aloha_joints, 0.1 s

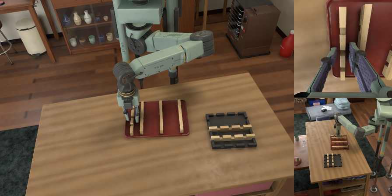R joints -67 107 79 120 70 91 116, 625 23 32, 0 0 -100, -15 99 0, 28. Torso joints 530. Base. Camera 1330 286 906, -67 -18 -72, -17 98 -8
[-1.161, 1.862, 1.373, 2.099, 1.220, 1.588, 2.016, 0.24, 0.530, 0.000, 0.000, 0.000]

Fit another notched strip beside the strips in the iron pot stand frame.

[-1.162, 1.862, 1.377, 2.106, 1.229, 1.582, 2.004, 0.24, 0.531, 0.000, 0.000, 0.000]
